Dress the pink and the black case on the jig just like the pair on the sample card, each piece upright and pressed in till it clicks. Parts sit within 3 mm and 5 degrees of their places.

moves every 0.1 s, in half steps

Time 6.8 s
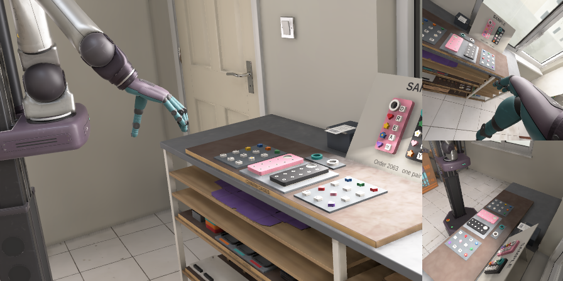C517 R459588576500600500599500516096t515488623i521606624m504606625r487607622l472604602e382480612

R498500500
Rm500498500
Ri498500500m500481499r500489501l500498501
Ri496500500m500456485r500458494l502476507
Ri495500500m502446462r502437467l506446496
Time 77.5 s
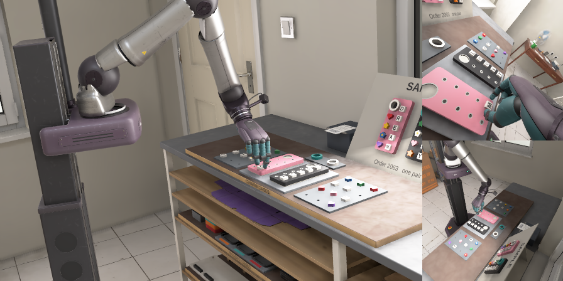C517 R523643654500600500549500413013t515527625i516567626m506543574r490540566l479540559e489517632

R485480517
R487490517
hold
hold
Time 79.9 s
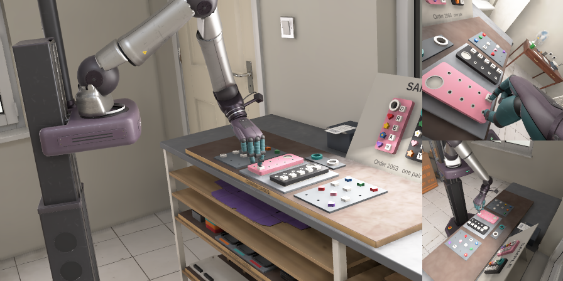C517 R520643658501600499549499413013t515527625i515567626m506543574r490540566l479539560e490518635

R488470545
R481474581i501498499
R478484608e509516557
R477494625i500498499
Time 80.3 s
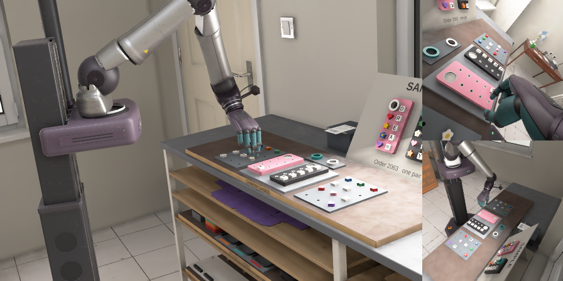C517 R517638670501600500549500413013t515527625i515567626m506543574r490540566l479539560e489517641

R476500629
R475508627
R476518619
R480536589
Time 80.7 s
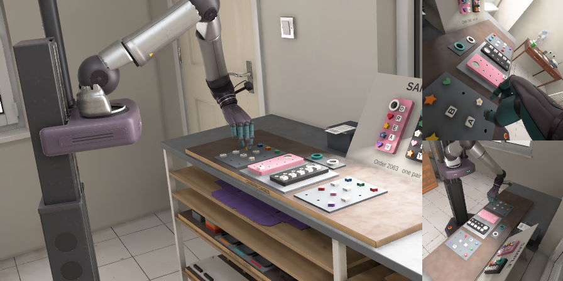C517 R513640692500600500549500413013t515527625i515567625m506543574r490540566l479539560e491524656

R488548555
R494540523
hold
R498504500
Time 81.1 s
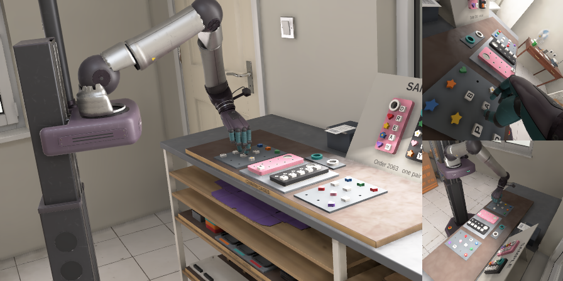C517 R512647700500600500548500413013t515527625i515567625m506543574r490540566l479539560e492531663

hold
hold
R498508500
R498518500500498500500
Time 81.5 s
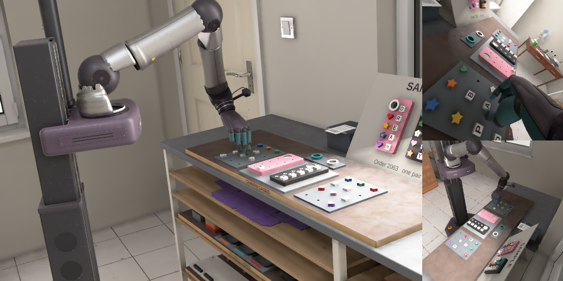C517 R512647700500600500549500413013t515527625i515567625m506543574r490540566l479539560e492531663

R498520500
R500514498
hold
hold
Rt500505500i500495500
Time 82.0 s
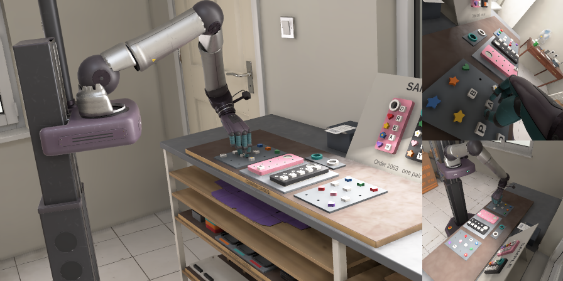C517 R512649700500600500549500413013t515527624i515566625m506543574r490540566l479539560e493533664

hold
Rt500506500i501494500
Rt500506500i501494500
Rt500507500i501494500
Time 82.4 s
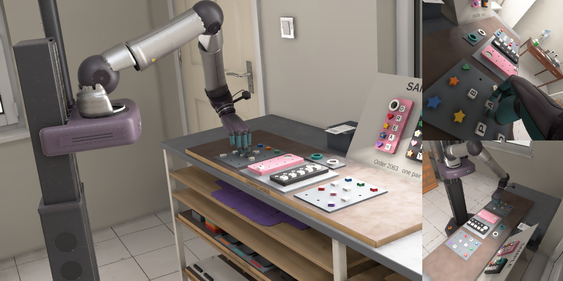C517 R512649700500600500549500413007t515530625i516561626m506543574r490540566l479539560e493533664

Rt500505499i500500499
Rt501507498i501494498
Rt501511496i501490496m500500497r500500497l500500498
Ri501489497l501500497
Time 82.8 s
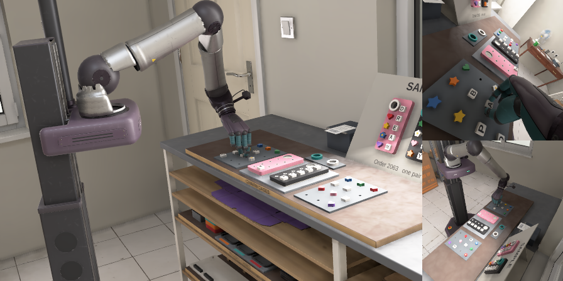C517 R512649701500600500549500413005t515532625i516560626m506543573r490540565l479539559e493533664

Rm500500497r500500497
R497502496m500500497r500500497l501501497
Rm500500497r500500497
Rm500500497r500500497l500500498
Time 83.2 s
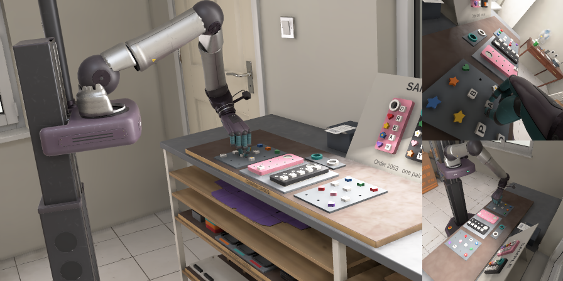C517 R512649700500600500549500413005t515531625i516560626m507544569r490540561l479540555e493533664

Rm500500497r500500497l500500498
R497498496
R497490496m500500497r500501497l500501498
R499474494
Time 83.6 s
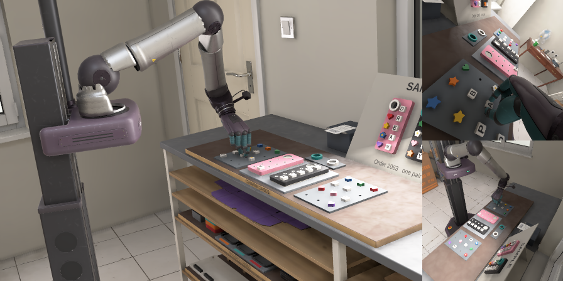C517 R512649700500600500549500413005t515531625i516560626m507544567r490540559l479540553e493533664

R502454489m500500497
R513444471m500501498r500501499l500501499
R526446444
R537460418
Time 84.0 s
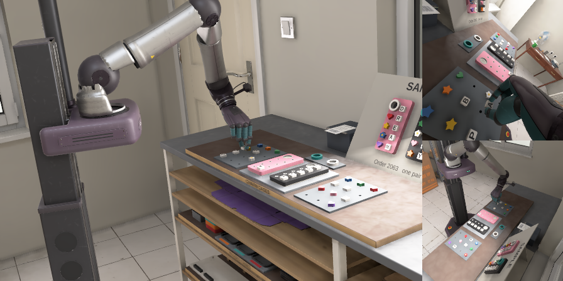C517 R514641696500600500549500413006t515532625i516560626m507545563r490542556l478541551e491526659

R544478400r499502499
R545492394
R540498389
R535500387
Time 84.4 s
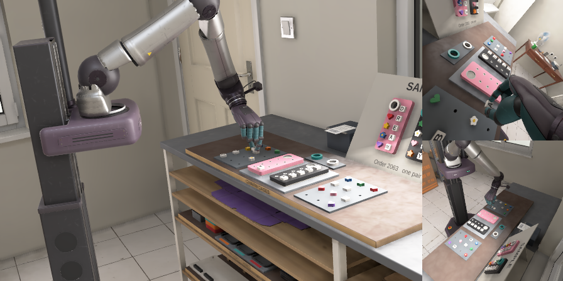C517 R521638681500600500549500413006t515532625i516560626m507545563r490543556l478541551e491520646

R532500388e494484426
R528504399
R521512419
R514518444
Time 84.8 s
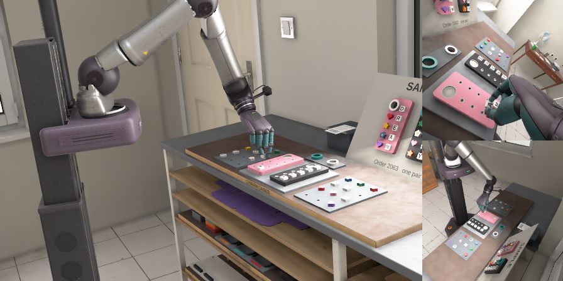C517 R527639661500600500549500413006t515532625i516560626m507545563r490543556l478541551e490518635

R508522470
R506518487
hold
R500504500
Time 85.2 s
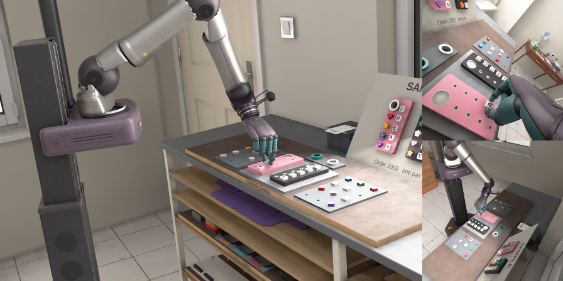C517 R529643657500600500549500413006t515532625i516560626m507545563r490543556l478541551e491520633

hold
hold
hold
R500502498500502500500
R500504498500504500500
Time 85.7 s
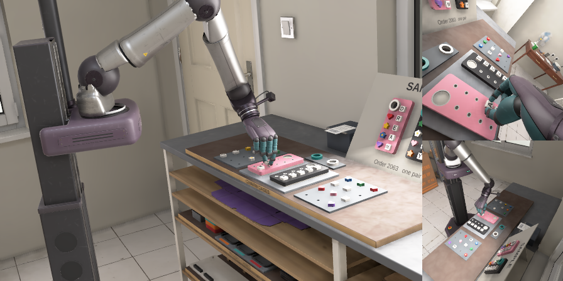C517 R529643657500600500549500413006t515532625i516560626m507545563r490543556l478541551e491520633

R500508498
R500508498
hold
hold
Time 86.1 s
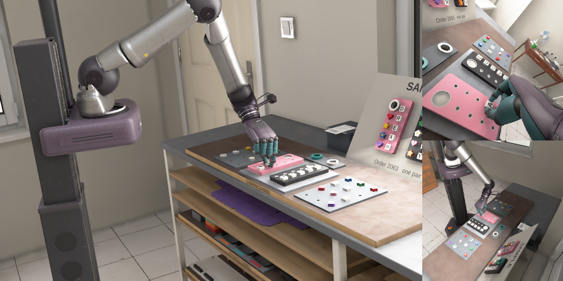C517 R529644657500600500548500412006t515532625i516560626m507545563r490543556l478541551e492522634

hold
Rt500508498i501493498
Rt500503499i500497499
Rt500499500i500501500
Rt500497500i499503500
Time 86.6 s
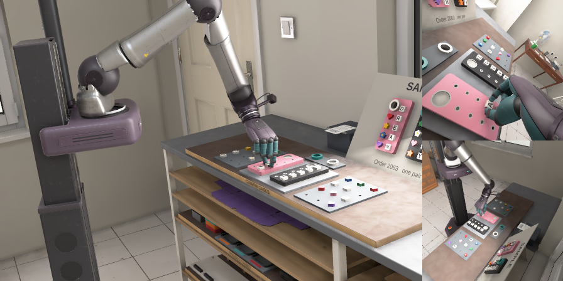C517 R529645657500600500548500412007t515531625i515560626m507545563r490543556l478541551e492522634

Rt500495500i499505500
Ri500506500m500498503r500498504l500499502
Rt501498500i500503500m500497505r500499503l501498505
Rt501500500m500499507r500498507l500499504
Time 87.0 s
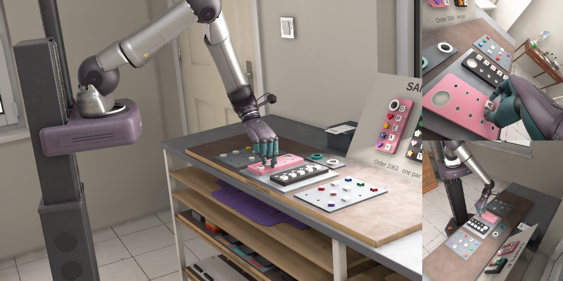C517 R529645657500600500548500412014t514526625i515566626m507543565r490542558l478541552e492522634

Rr500500504
Rt500501500m500500503r500500504l500500502
Rm500500502r500500502
Rm499500502r500500502l501500502
R498496498m499500502
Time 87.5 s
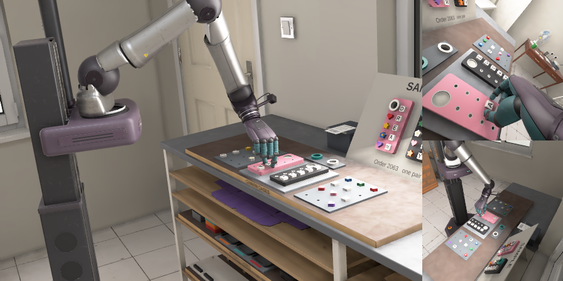C517 R529645657500600500548500412012t515527625i515567626m507543572r490541564l478540557e492522634

R498484498m500501502r500500501l500500502
R498472500r500499501
R492470510
R487478519r500499501l501499501
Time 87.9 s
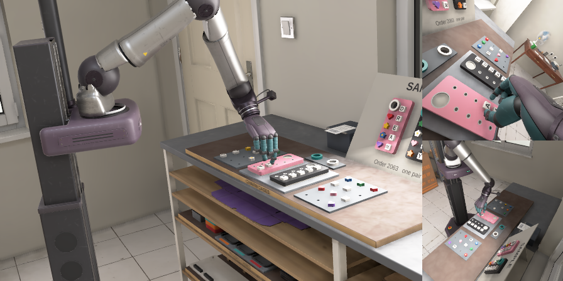C517 R529642657500600500548500412013t515527625i515567626m507543574r490541565l478540559e490519633

R487490519
hold
hold
R498498498
hold
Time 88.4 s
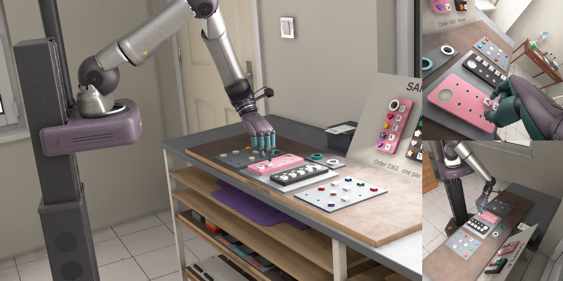C517 R528640660500600500548500412013t515527625i515567626m507543574r490540566l479539560e490518635

hold
R493502503
R487508509
R487512509
R491514504
